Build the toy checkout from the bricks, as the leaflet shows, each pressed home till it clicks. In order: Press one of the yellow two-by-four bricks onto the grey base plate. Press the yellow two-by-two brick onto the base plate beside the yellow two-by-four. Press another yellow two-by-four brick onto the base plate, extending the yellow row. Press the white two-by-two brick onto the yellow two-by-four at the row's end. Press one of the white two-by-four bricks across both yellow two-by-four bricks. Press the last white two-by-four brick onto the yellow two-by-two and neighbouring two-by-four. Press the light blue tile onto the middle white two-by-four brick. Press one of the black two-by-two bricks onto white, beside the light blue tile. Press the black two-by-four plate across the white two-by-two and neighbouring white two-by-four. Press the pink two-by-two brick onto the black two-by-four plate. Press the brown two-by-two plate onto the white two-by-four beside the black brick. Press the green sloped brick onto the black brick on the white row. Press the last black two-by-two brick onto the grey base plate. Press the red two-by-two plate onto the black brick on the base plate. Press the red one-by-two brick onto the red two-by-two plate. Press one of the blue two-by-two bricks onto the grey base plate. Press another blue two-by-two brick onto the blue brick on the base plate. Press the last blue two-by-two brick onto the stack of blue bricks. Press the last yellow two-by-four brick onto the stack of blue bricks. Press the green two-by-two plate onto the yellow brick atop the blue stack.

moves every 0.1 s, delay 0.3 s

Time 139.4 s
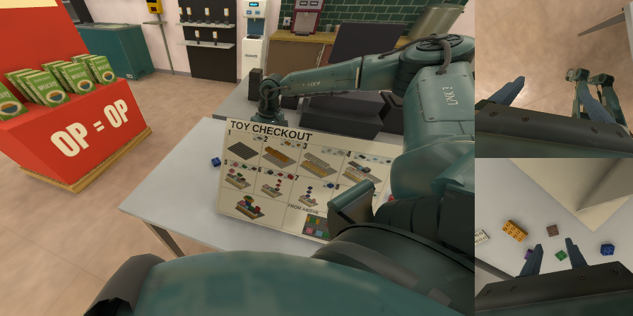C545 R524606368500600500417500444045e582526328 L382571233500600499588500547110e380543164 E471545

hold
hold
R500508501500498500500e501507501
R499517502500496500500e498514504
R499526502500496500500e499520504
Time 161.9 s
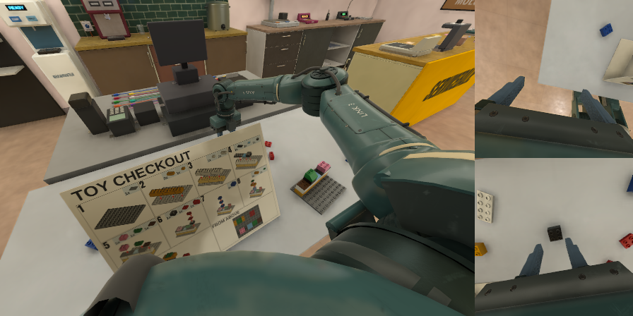C545 R488616384500600499581501559045e544541339 L382570233500600499588500547110e380543164 E471545

hold
R502506501
R503513502
R503519501
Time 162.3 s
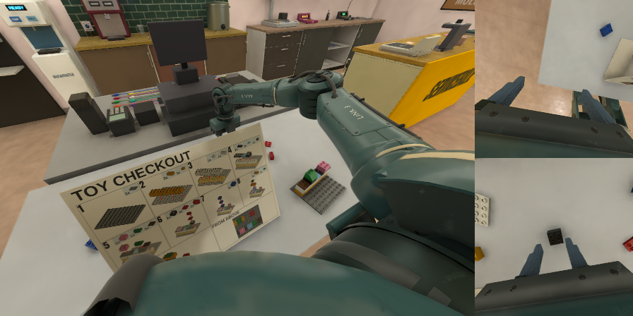C545 R488618384500600499581500559045e543543339 L382570233500600499588500547110e380543164 E471545

R501521501
R500517501
R500512500
hold
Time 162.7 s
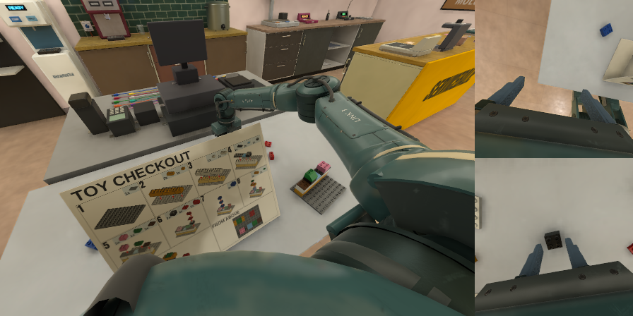C545 R489623385500600499581500559045e543545339 L382570233500600499588500547110e380543164 E471545

hold
R500500500
R500500500500500500460
R500500500500500500460
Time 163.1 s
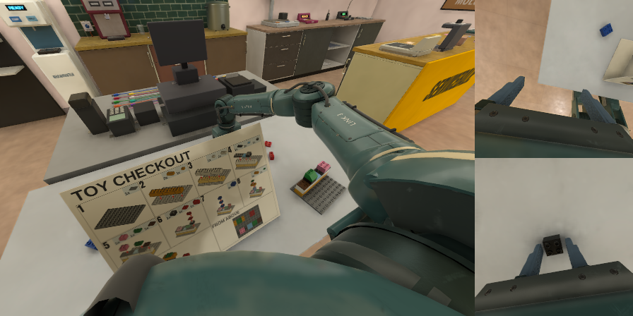C545 R489628385500600499581500559045e542548338 L382570233500600499588500547110e380543164 E471545

R500500500500500500460
hold
hold
hold
hold
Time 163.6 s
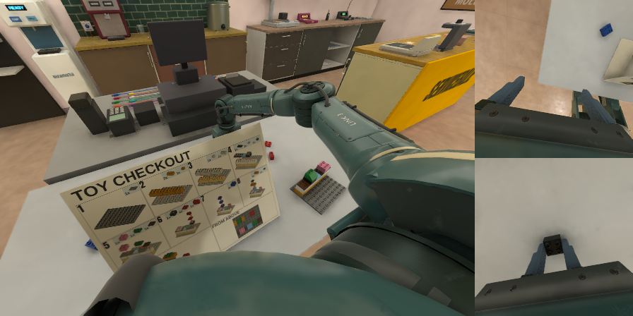C545 R489628385500600500581500559031e542548338 L382570233500600499588500547110e380543164 E471545

hold
R500490500
R501479500
R509467501500504500500
R519463502499509500500
R533468504499513500500
R545478505500516500500e539483496
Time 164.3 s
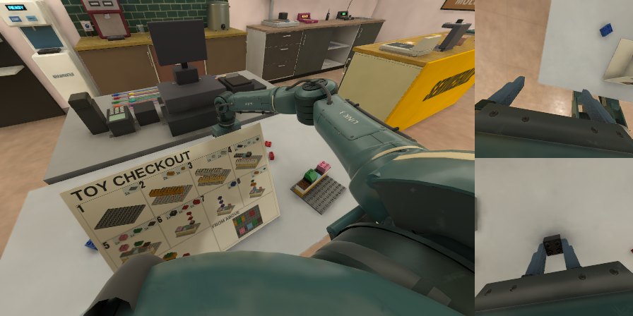C545 R489624385500600500581500559031e543546339 L382570233500600499588500547110e380543164 E471545

R552484505500518500500
R552486503500518500500
R552488497499518500500
R551489489499518500500
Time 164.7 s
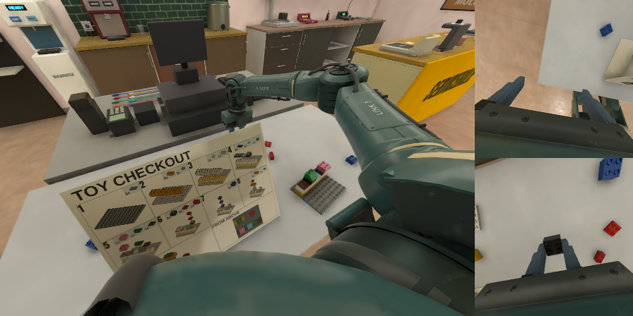C545 R502611386500600500590500544031e556538338 L382570233500600499588500547110e380543164 E471545

R548489479500518499500
R544489471500518499500
R539490465499518500500
R535492460499518500500
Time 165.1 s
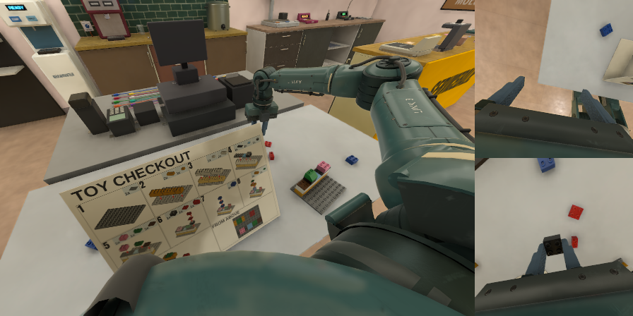C545 R523605385499600499598501519031e575535333 L382570233500600499588500547110e380543164 E471545

R532493457499517499500
R530493456500517499500
R529493455499518500500
R529493455499518500500
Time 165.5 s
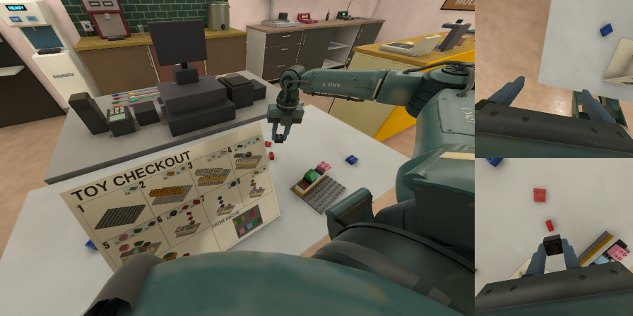C545 R540601370499600500600501492031e594536321 L382570233500600499588500547110e380543164 E471545

R530494455499518500500
R530495455499518500500e526521452
R529500455499518500500e522525450
R528508456499518499500e518526448
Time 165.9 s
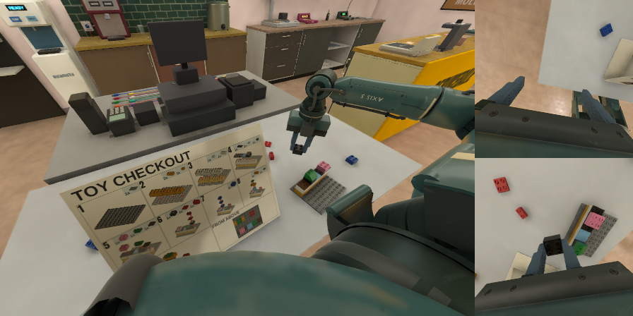C545 R552598351500600500595500467031e610541304 L382570233500600499588500547110e380543164 E471545

R525522461499518499500
R520534469499518499500
R513540481499517500500
R507540491500516500500e502503485
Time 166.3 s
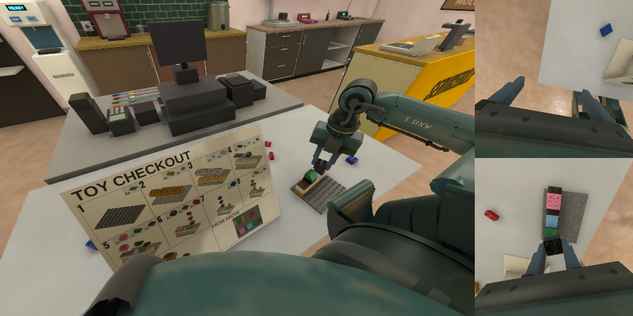C545 R563598332499600500583500444031e619551283 L382570233500600499588500547110e380543164 E471545

R503535497500511500500e500501497
R500528500500506500500e500501502
R500521501
R500515501
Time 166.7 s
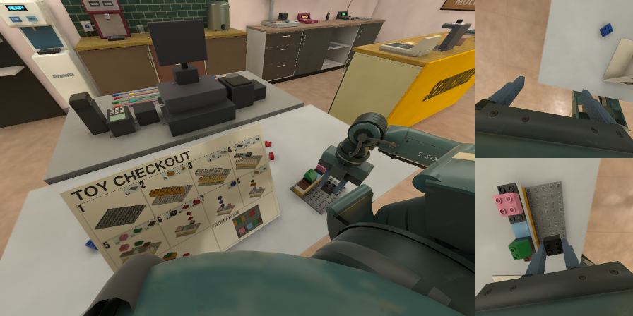C545 R569613323500600499566499425031e621554270 L382570233500600499588500547110e380543164 E471545

R500508500
hold
hold
hold
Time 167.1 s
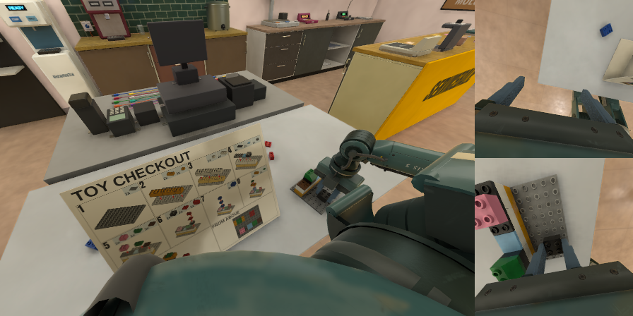C545 R569623323500600499562499421031e621554272 L382571233500600499588500547110e380543164 E471545

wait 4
R499501500e500496503
Re500496503
hold
hold
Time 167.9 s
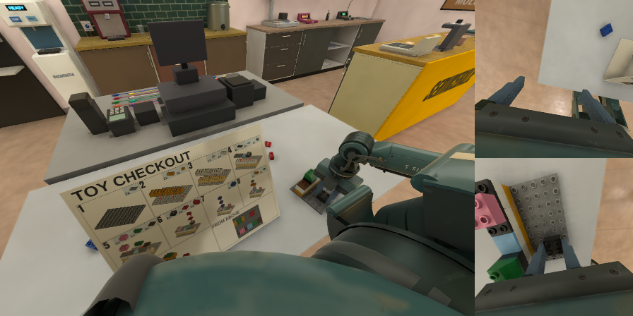C545 R569624323500600499562499421031e621554272 L382571233500600499588500547110e380543164 E471545

R501503500
R502506500
R501510500
R500513500e500493507
R500514500e500492508
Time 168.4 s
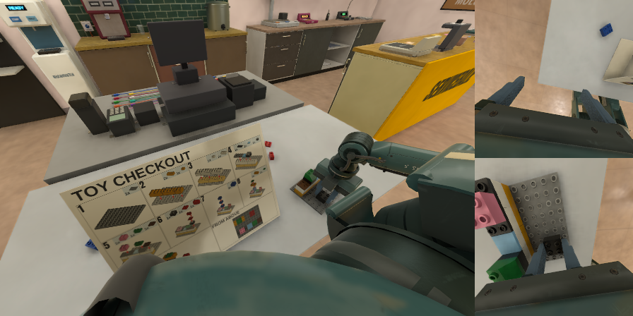C545 R569624323500600499562499421031e621553273 L382571233500600499588500547110e380543164 E471545

R500517500e499493510
R500518500
hold
hold
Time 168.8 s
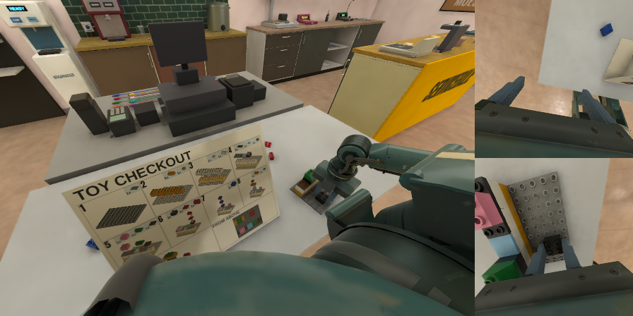C545 R569626324500600500562500422031e621551275 L382571233500600500588500547110e380543164 E471545

R500513500
R500508500
R500504500
R500502500499500501514
R500501500
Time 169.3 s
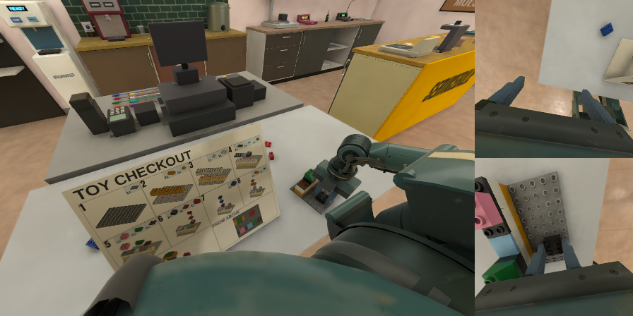C545 R570626324500600500562500421031e622550275 L382571233500600499588500547110e380543165 E471545

hold
hold
R500498500
R500489500
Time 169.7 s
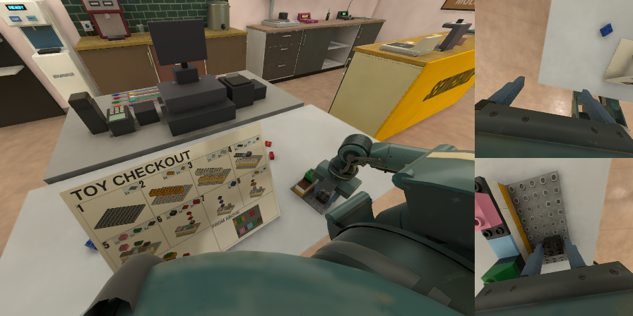C545 R569626323499600499562499421045e621550274 L382570233500600499588500547110e380543164 E471545

R500478500
R499464500e501504491
R498453502e501504494
R494452511500496500500e497502512
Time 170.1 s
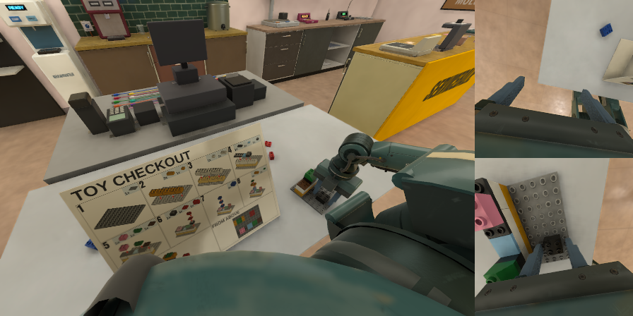C545 R569624323499600498562499421045e621550273 L382570233500600499588500547110e380543164 E471545

R489459524500492500500
R482475538500491500500
R477490547500491500500
R475502551500490500500
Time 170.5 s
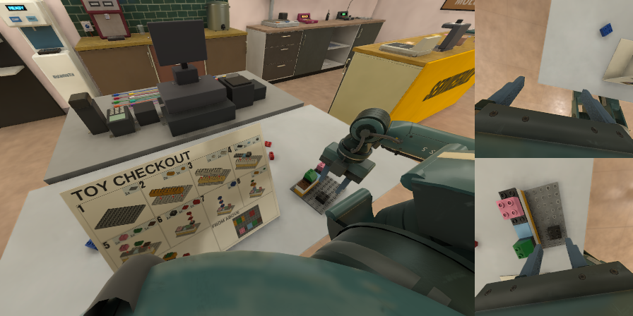C545 R568607325499600499563500423045e621551273 L382570233500600499588500547110e380543164 E471545

R476507551500490500500
R476510551501491500500
R476511551501491500500
R476511551501490500500e465488542
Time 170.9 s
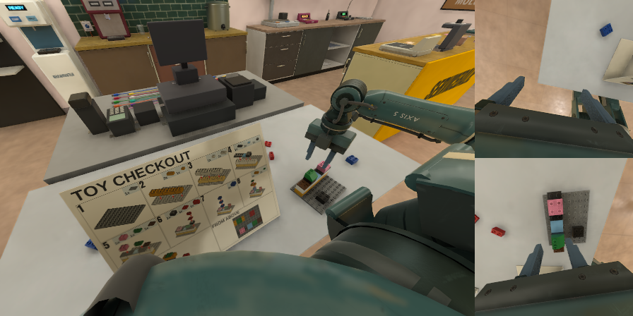C545 R560600343500600499573499432045e616545293 L382570233500600499588500547110e380543164 E471545

R476511551501490500500e462488540
R477510552501490500500e459490537
R477511551501491500500
R477513549501491500500
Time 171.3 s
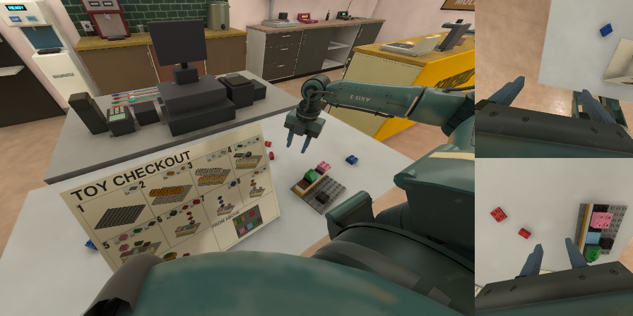C545 R551605364500600498582499443045e603540313 L382570233500600499588500547110e380543164 E471545

R478515547501490501500
R482517539501490501500
R487519530501491500500
R493518518501494500500
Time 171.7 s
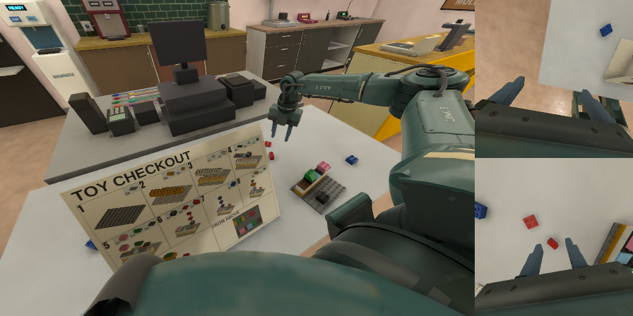C545 R541609385500600498589499454045e585538328 L382570233500600499588500547110e380543164 E471545

R498516508501496500500
R501509502
R501504500
hold
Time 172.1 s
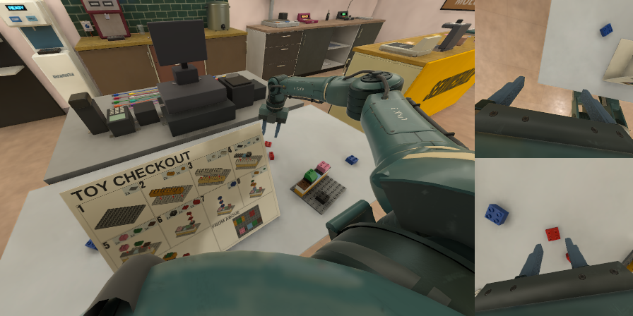C545 R535617398500600498594500466045e569543335 L382570233500600499588500547110e380543164 E471545

hold
R500507500
R500514499
R499520498
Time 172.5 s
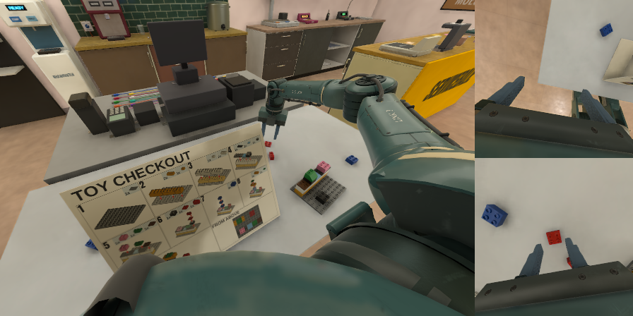C545 R535619399500600499595500467045e568544335 L382570233500600499588500547110e380543164 E471545

R499521499
R500517499
R500511499
R500505500
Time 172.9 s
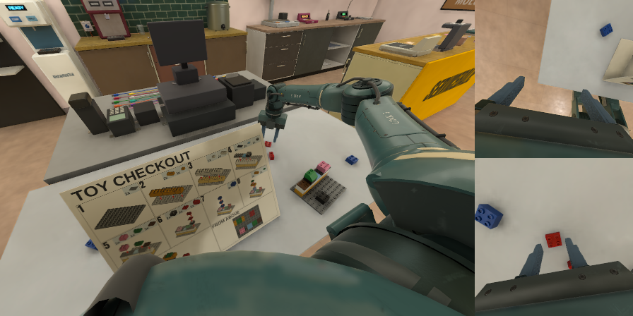C545 R535624398500600499594500467045e568546335 L382570233500600499588500547110e380543164 E471545

hold
hold
R500500500500500500460
R500500500500500500460
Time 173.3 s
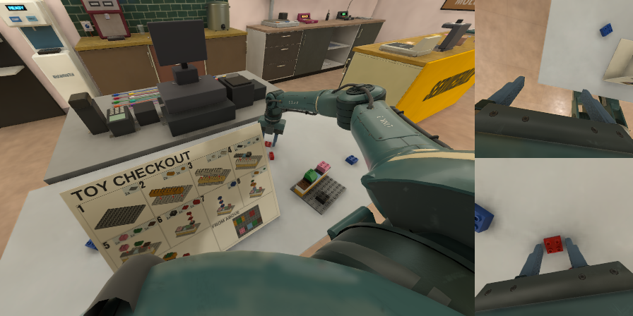C545 R535629398500600499595500467045e567549335 L382570233500600499588500547110e380543164 E471545

R500500500500500500461
hold
hold
hold
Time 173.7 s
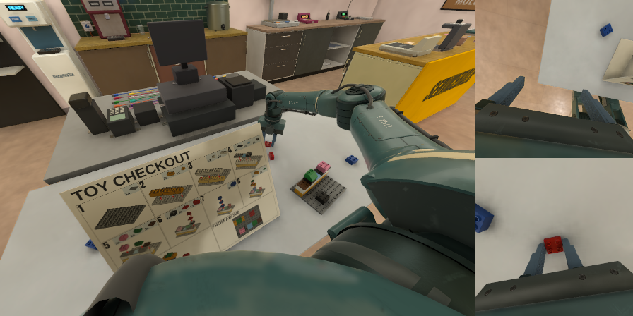C545 R535629398500600499595500467032e567549335 L382570233500600499588500547110e380543164 E471545

R500490500
R501478498500501500500
R505466492500503500500
R509462482500504499500
R515466469500506500500e540477483
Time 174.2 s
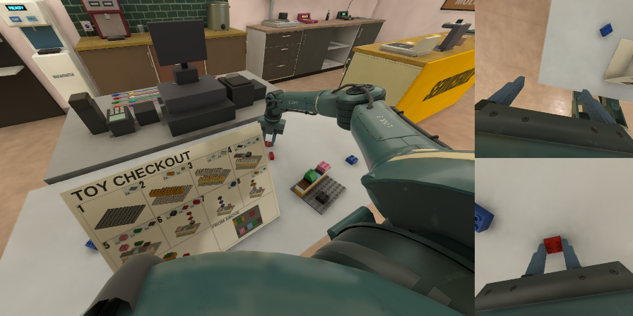C545 R535628398500600499595500467031e567548335 L382570233500600499588500547110e380543164 E471545

R520475459499508500500
R523481453499509500500
R523483452499509500500
R523484451499509500500
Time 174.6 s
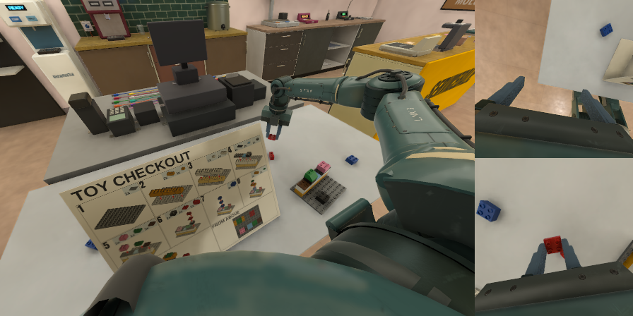C545 R538613391500600500592500462031e579539331 L382570233500600499588500547110e380543164 E471545

R524484451499509500500
R524485451499509500500
R524485451499509500500
R523485451499509499500
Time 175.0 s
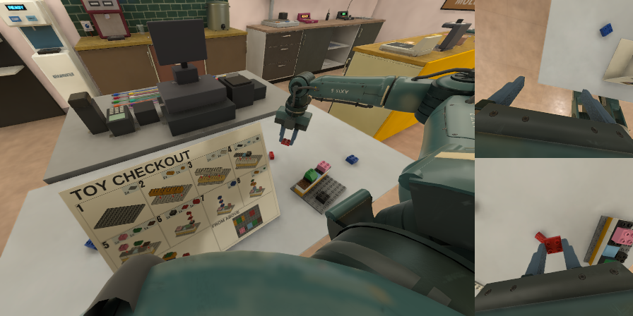C545 R547605371500600500587500450031e598538318 L382570233500600499588500547110e380543164 E471545

R523486451499509499500
R524490451499509500500
R525497451499509500500
R522512455499509500500e514518450
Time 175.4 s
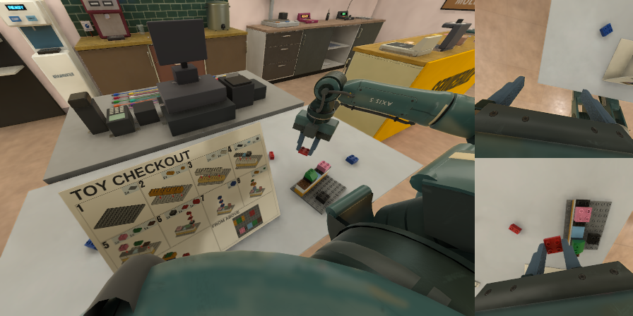C545 R557599350500600500580500439031e612543300 L382570233500600499588500547110e380543164 E471545

R519526462499509499500e509515455
R512536475499509500500e505507468
R507540487499508500500e502501484
R503537496500506500500e500500496
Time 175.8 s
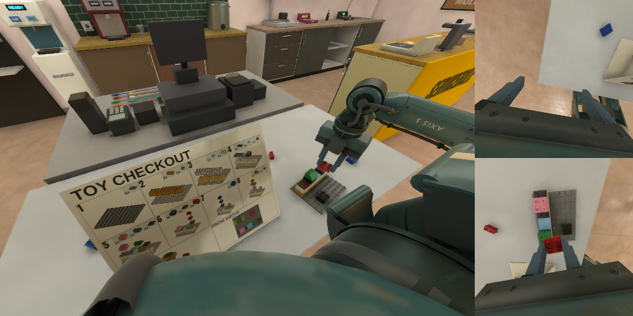C545 R566598330500600500571500430031e620550279 L382570233500600499588500547110e380543164 E471545

R501530499e499499502
R500522500e500499502
R500515500
R500508501
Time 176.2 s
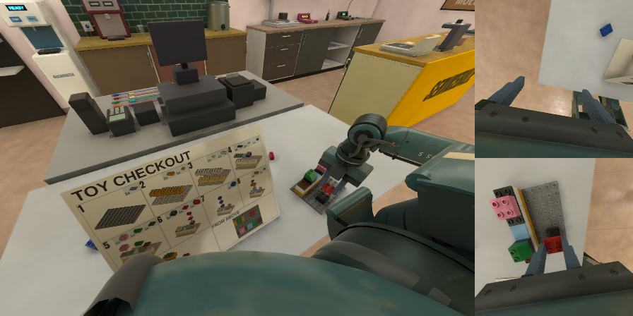C545 R569614323500600499563499422031e622552271 L382571233500600499588500547110e380543164 E471545

hold
hold
hold
hold
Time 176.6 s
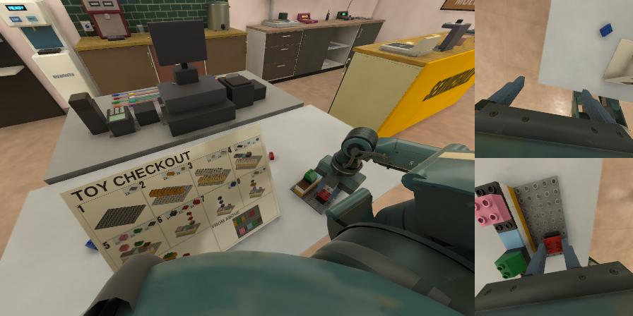C545 R569621323500600499562500422031e621552272 L382571233500600499588500547110e380543164 E471545

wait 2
R501503500
R502506500
R501510500
R501513500
R501515500
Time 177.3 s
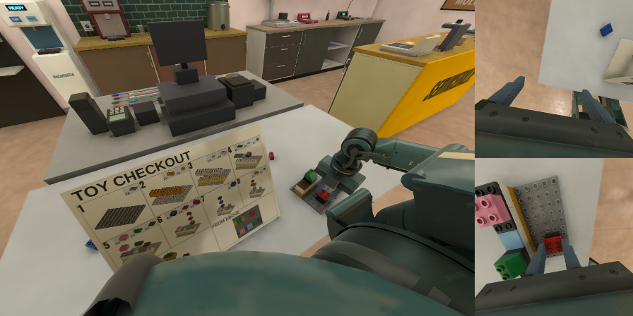C545 R569621323500600499562500422031e621552272 L382571233500600499588500547110e380543164 E471545

R501517500
R501518500
hold
hold
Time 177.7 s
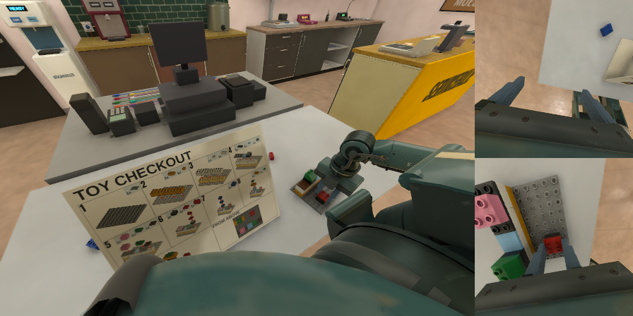C545 R570623324500600500562500422031e622551273 L382571233500600500588500547110e380543164 E471545

R501502502 L501499503
hold
hold
hold
hold
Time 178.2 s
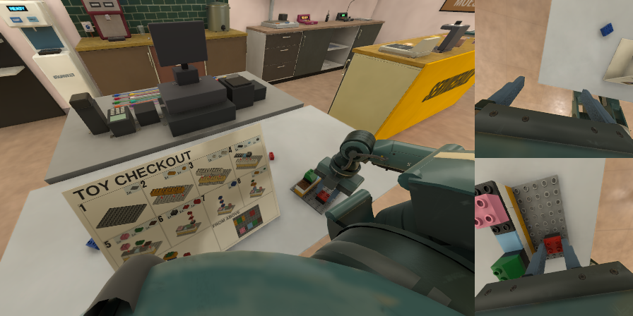C545 R570622324500600499562500422031e622551273 L382571233500600499588500547110e380543164 E471545

R500502500500500500514
hold
R500502500
hold
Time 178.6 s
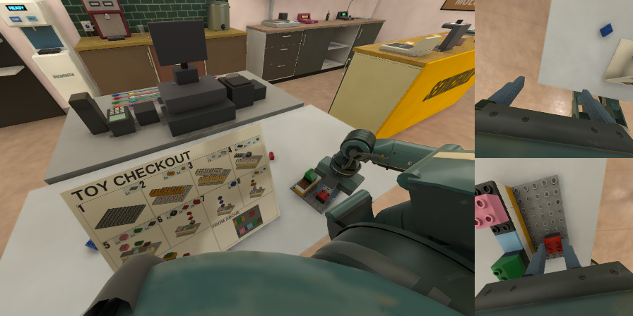C545 R570622324500600500562500422031e621551273 L382571233500600499588500547110e380543164 E471545

R500497500
R500488500
R500476500500500500484
R500463499e500504493
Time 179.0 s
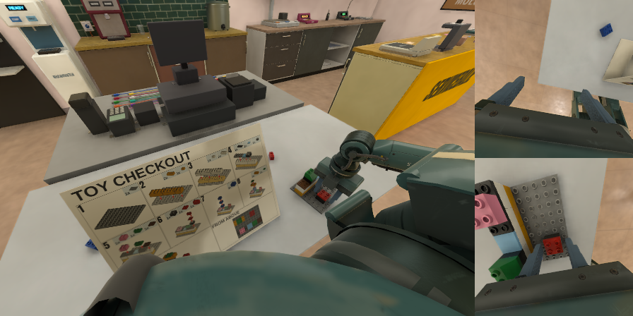C545 R570623324500600500562500422045e621551273 L382571233500600499588500547110e380543164 E471545

R497456503500497500500e499503501
R491457512500490500500e498499516
R484467523499484500500e495494534
R478482534499481500500
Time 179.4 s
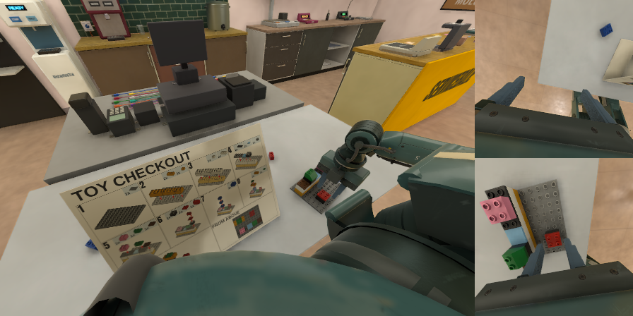C545 R570614324500600500562500422035e622551271 L382571233500600499588500547110e380543164 E471545

R474496540500481500500
R473505542500481500500 L500500500
R473510542500481500500
R473512542500481500500
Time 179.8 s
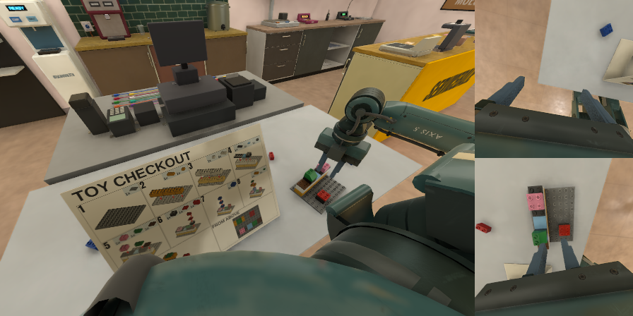C545 R564600333500600499576500435029e619549283 L382571233500600499588500547110e380543164 E471545

R473512541501481501500
R473512541501481501500
R474514541501481500500e467490536
R474516540500482500500e464492535
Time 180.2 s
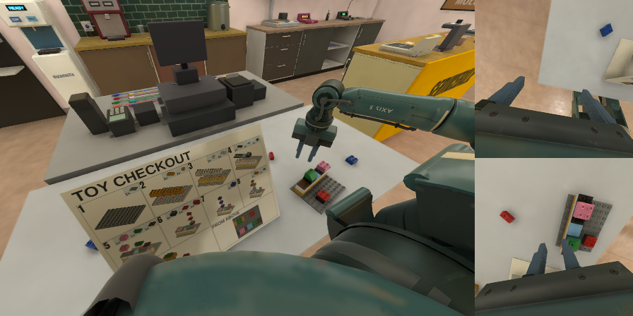C545 R553604350500600498591499459029e610542303 L382571233500600499588500547110e380543164 E471545

R476516537501482500500e466496529
R481518529501481500500e470501523
R487519521501483500500
R494517511500489500500
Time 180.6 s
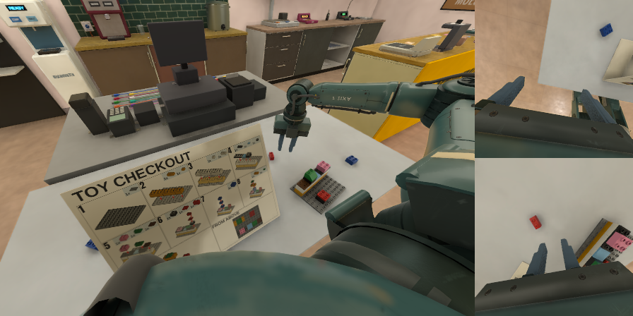C545 R542610367500600498599500485029e596538319 L382571233500600499588500547110e380543164 E471545

R498513504500495501500
hold
R500502500
hold
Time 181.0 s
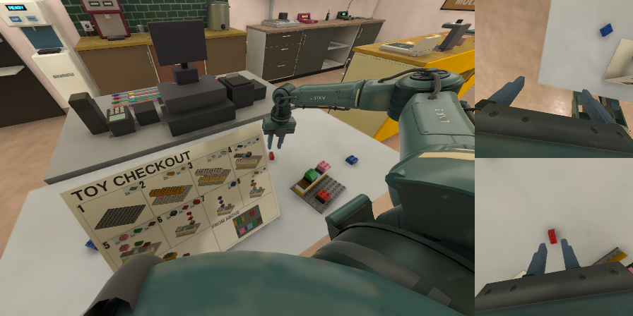C545 R536617377500600498600500508029e586539327 L382571233500600499588500547110e380543164 E471545

hold
R499506498
R498513497500501499500
R498519498501502499500
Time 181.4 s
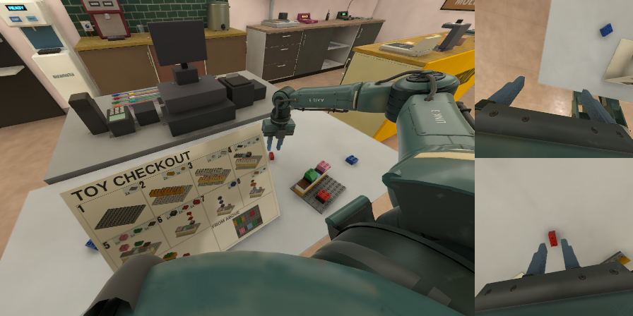C545 R536618377499600499600501509029e586540327 L382571233500600499588500547110e380543164 E471545

R499520499501502500500
R500516500
R500511500
hold
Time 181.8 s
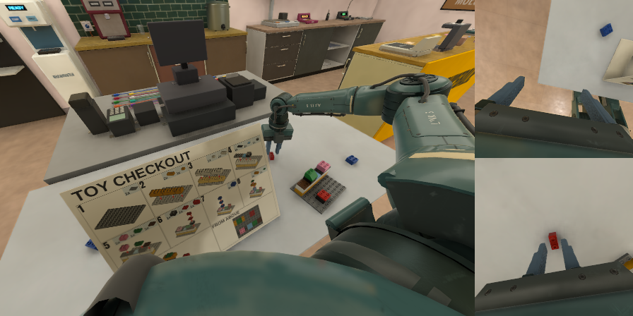C545 R536624376500600499600500507029e585541328 L382571233500600499588500547110e380543164 E471545

hold
R500500500
R500500500500500500471
hold
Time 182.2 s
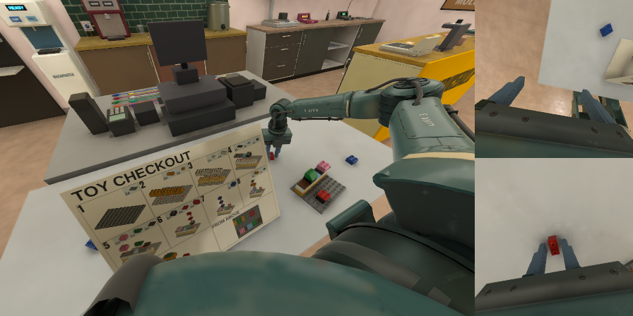C545 R536628376500600499600500507029e584543328 L382571233500600499588500547110e380543164 E471545

hold
hold
hold
hold
hold
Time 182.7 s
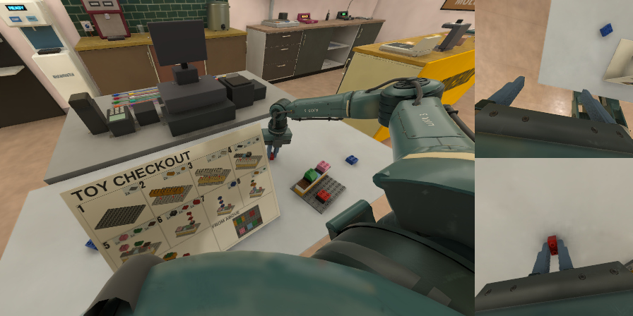C545 R536628376500600499600500507015e584543328 L382571233500600499588500547110e380543164 E471545

hold
R500491500
R500480500
R500466500
R502458497500501500500
R509460487500507500500e517486488
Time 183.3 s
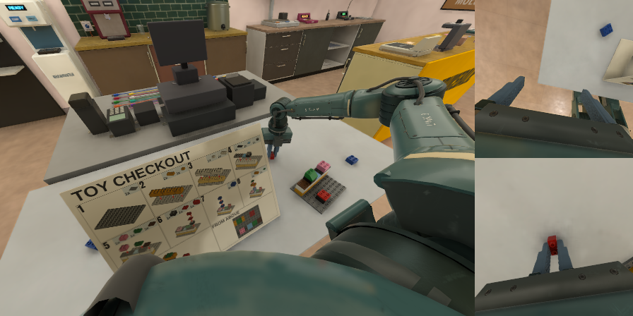C545 R536625376500600499600500507015e585543328 L382571233500600499588500547110e380543164 E471545

R517469475499514500500
R524479465499518500500
R527486461499518500500
R528491459500518500500
